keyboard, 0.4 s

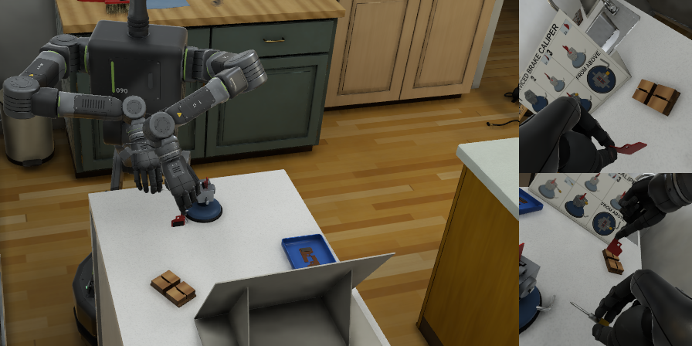R -189 1235 1658, 15 98 -14, 31 -18 -93, 7, tips 15 35 125, 21 56 126, 4 57 126, -12 51 122, -28 53 110. L -99 1181 1496, 23 97 6, -41 4 91, 0, tips 15 -39 125, 17 -51 126, 6 -44 64, -10 -42 58, -22 -41 52. Base. Camera 1339, 5 57 82, 100 -8 0

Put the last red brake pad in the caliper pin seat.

R> x7 L> d9 r15 w48 q23 thumb 1 -1 0
